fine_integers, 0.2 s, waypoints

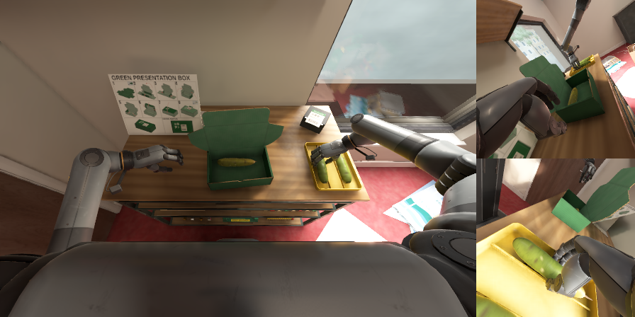R 508 -401 829, 0 1 -100, -1 100 1, 33, tips 17 24 123, 26 75 125, 6 72 125, -15 69 120. L 416 241 966, 20 -38 -90, -41 81 -43, 37, tips 17 -20 123, 26 -73 124, 6 -73 125, -13 -41 67. Base. Head 0 58. Camera 120 -1 1491, 53 0 -85, 0 -100 0
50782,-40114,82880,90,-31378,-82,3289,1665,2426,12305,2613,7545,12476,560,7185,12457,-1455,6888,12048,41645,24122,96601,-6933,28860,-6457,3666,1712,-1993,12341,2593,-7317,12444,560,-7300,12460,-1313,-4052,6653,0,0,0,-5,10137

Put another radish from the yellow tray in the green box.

50795,-40117,83965,94,-31395,-90,1699,1765,3526,12105,2613,6944,12376,560,6796,12329,-1458,6845,12034,41585,24173,96612,-6929,28853,-6465,3651,1722,-1983,12343,2576,-7254,12452,560,-7234,12475,-1338,-4094,6613,0,0,-1,18,10134
